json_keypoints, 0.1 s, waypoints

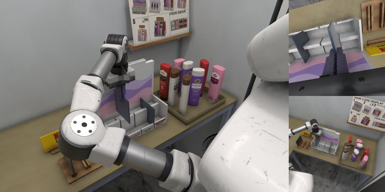R 707 -85 228, 1 -1 -100, 20 98 -1, 3. Base. Camera 181 352 701, 56 -61 -57, -74 -68 0
{"arm": {"points": [706.4, -83.6, 347.9, 705.1, -96.0, 228.0, 709.6, -73.2, 227.8]}, "base": [0.0, 0.0, 0.000]}

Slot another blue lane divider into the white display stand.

{"arm": {"points": [706.2, -131.1, 348.6, 704.5, -144.5, 228.7, 709.2, -120.5, 228.5]}}
